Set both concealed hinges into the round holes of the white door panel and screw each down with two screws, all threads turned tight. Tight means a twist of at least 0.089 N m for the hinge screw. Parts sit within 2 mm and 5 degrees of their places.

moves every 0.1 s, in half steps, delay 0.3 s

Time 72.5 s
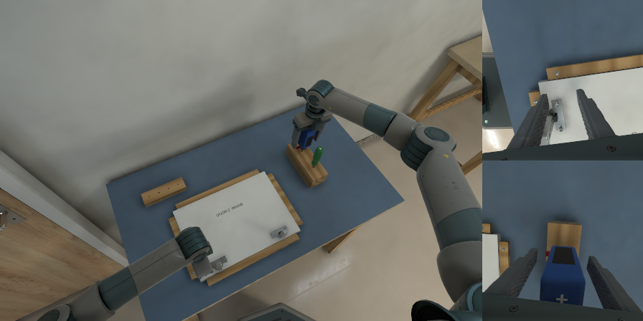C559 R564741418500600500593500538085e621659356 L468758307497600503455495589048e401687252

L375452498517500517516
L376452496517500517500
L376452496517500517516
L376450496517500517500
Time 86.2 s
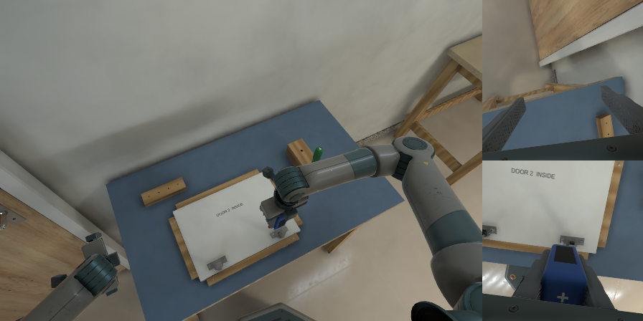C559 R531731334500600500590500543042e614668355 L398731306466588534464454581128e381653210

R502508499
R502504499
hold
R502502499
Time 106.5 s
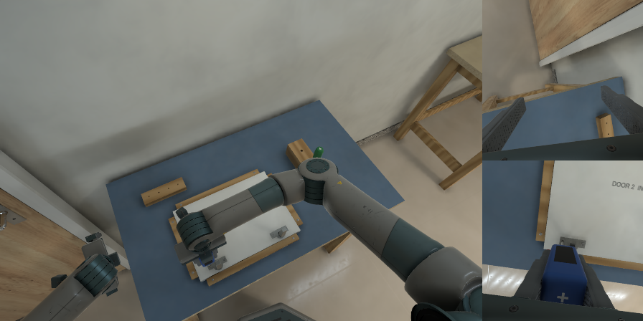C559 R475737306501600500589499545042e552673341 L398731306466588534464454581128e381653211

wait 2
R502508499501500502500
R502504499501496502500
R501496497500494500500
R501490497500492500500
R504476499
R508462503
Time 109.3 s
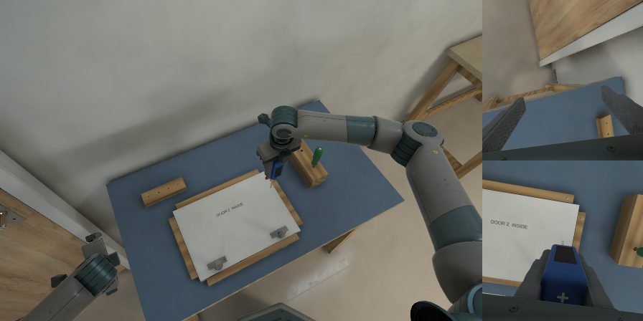C559 R532723377500600499589500546042e613657358 L398731306466588534464454581128e381653210

R584484603
R586484602502502499500
R582484597
R576484589501502502500
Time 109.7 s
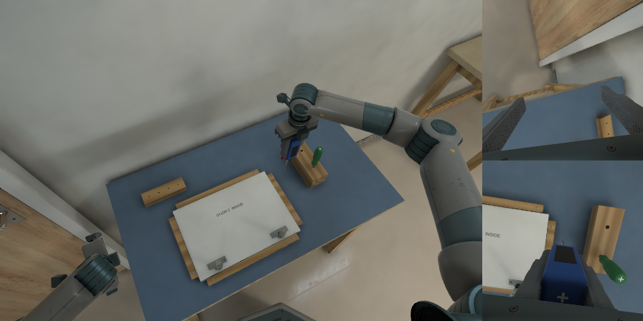C559 R546720396500600499590500544042e622653358 L398731306466588534464454581128e381653210

R559486570501502502500
R542490548
R523492526
hold
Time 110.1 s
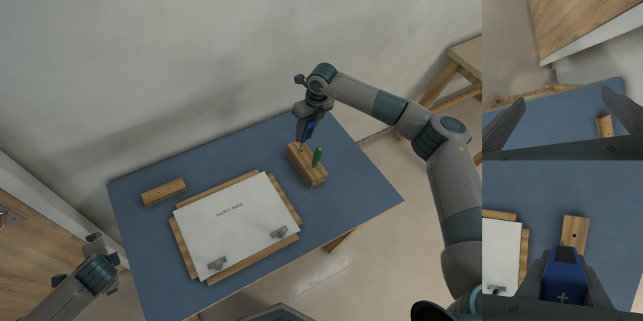C559 R559719412500600499590500544042e625650357 L398731306466588534464454581128e381653210

R502496499502500499500
hold
hold
hold
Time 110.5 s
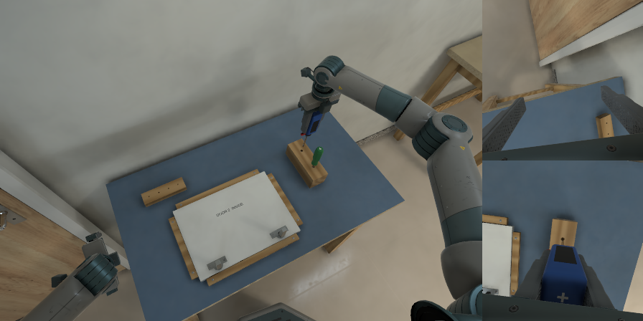C559 R564718418499600499590501543042e625649358 L398731306466588534464454581128e381653210

hold
R501508497
R501520497
R501528497
R503528497
R501528497
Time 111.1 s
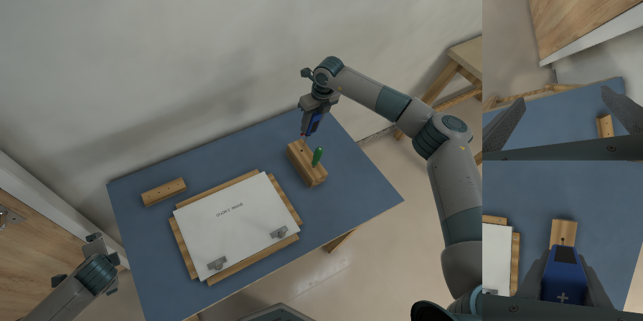C559 R564718418500600500590500543042e625649358 L398731306466588534464454581128e381653210

R501532497
R501542497
R503552497
R504558499
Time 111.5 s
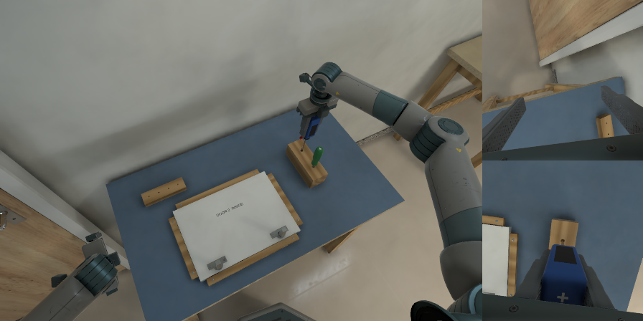C559 R564724418500600500590500543042e625652357 L398731306466588534464454581128e381653210

R504554499
R501542497
R501526497
R501512497
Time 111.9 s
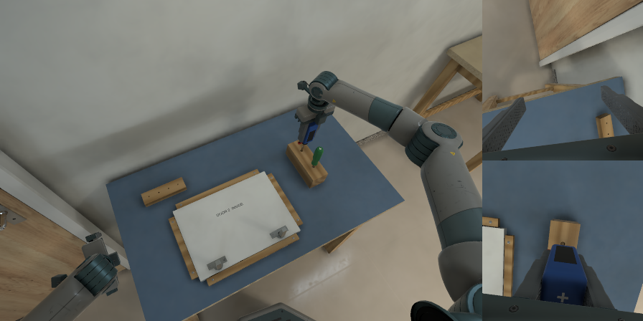C559 R564733418500600500590500543042e623656357 L398731306466588534464454581128e381653210

hold
hold
hold
R501496497500500500533
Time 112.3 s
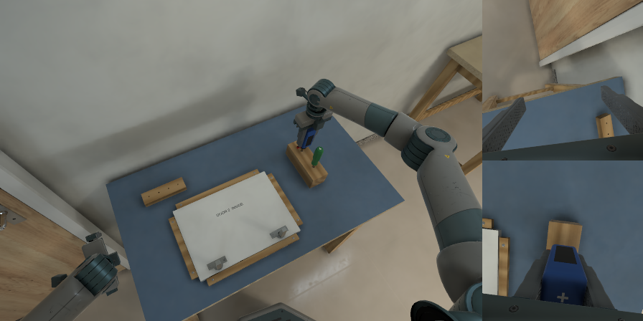C559 R564740418500600500590500543042e622659356 L398731306466588534464454581128e381653210

hold
hold
hold
R504498499
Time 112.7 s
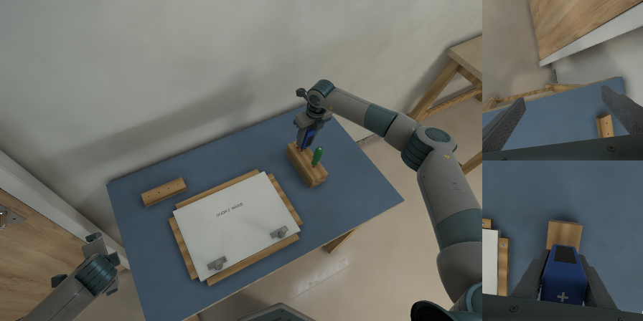C559 R564740418500600500590500543047e622659356 L398731306466588534464454581128e381653210

R504484499
R504462499
R501432497
R501410497
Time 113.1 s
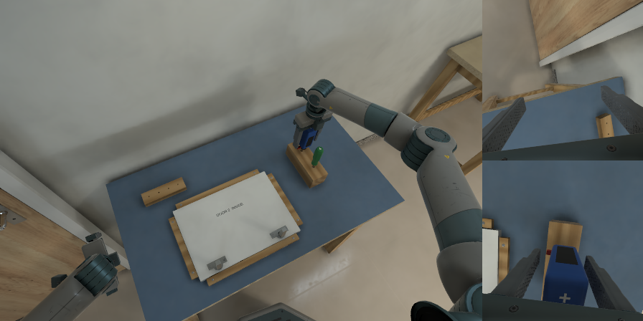C559 R564740418500600500590500543075e622659356 L398731306466588534464454581128e381653210

R501394497
R504394494502500499516
R513410482515500501500
R523432465529500504519
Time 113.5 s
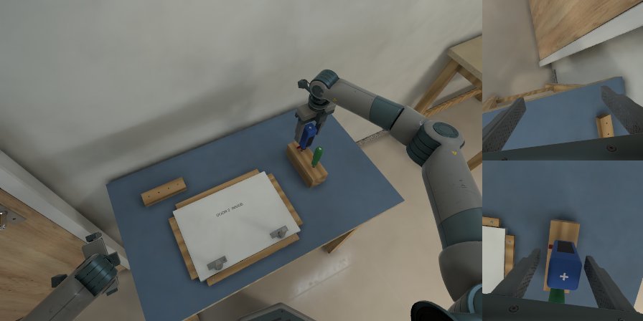C559 R564728418500600500590500543075e624655357 L398731306466588534464454581128e381653210

R534454449541500508500
R539466438547500510500
R538474436547500510513
R535478440544500509500e598498448
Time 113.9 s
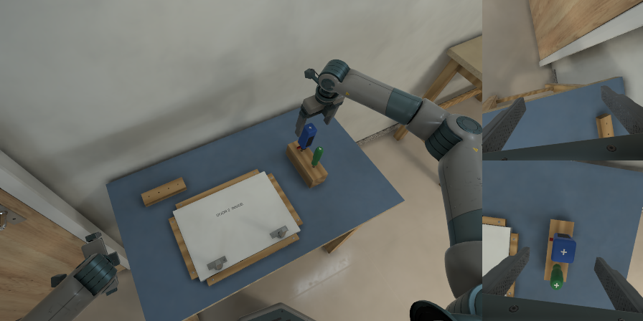C559 R566713415499599512590496543110e633648356 L398732306466588534464454581128e381653210

R526482450538500509505
R519486461528500506500
R512490474517500504500
hold
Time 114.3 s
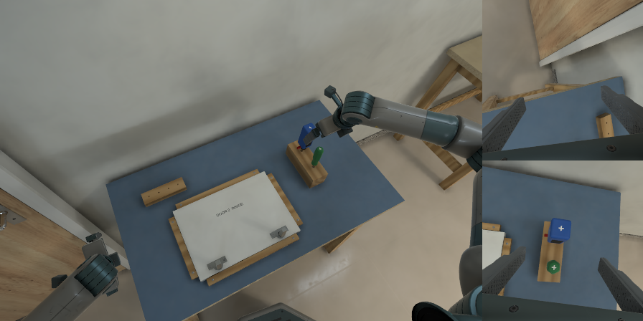C559 R573708404494591540591488540128e654647346 L399731306466588534464454581128e381653210

R504498494503500501500
R501498497
hold
hold
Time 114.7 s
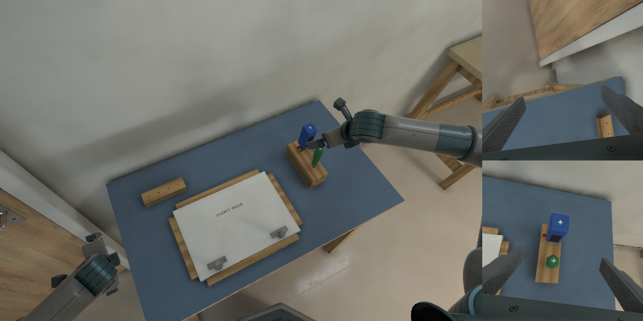C559 R575707400492587549591487539128e662648341 L398731306466588534464454581128e381653210

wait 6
R499498498
hold
hold
hold
hold
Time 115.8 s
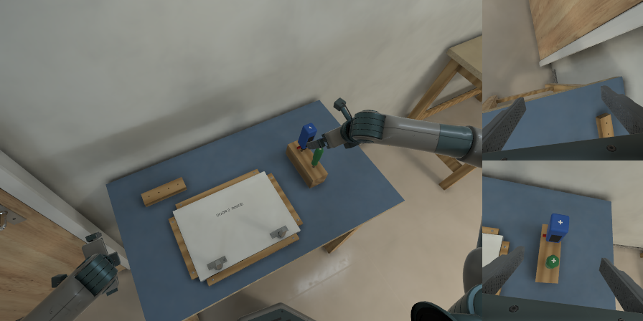C559 R575707400491586549591487539128e662648341 L398731306466588534464454581128e381653210

hold
hold
hold
hold
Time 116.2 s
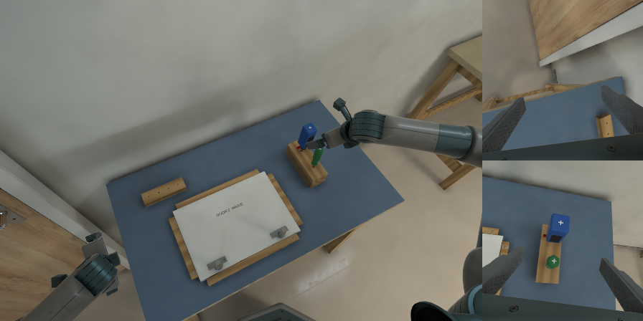C559 R574707400491586549591487539128e661648341 L398731306466588534464454581128e381653210

hold
hold
hold
hold
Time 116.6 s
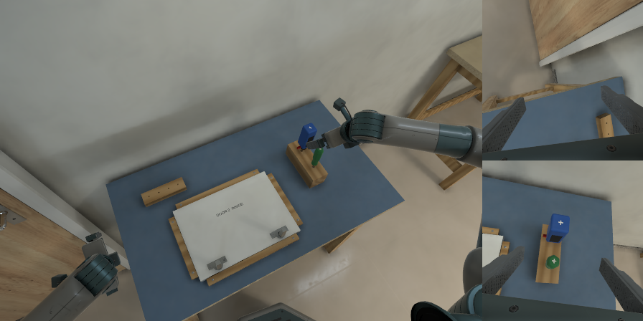C559 R574707400491586550591487539128e661648341 L398731306466588534464454581128e381653210

done
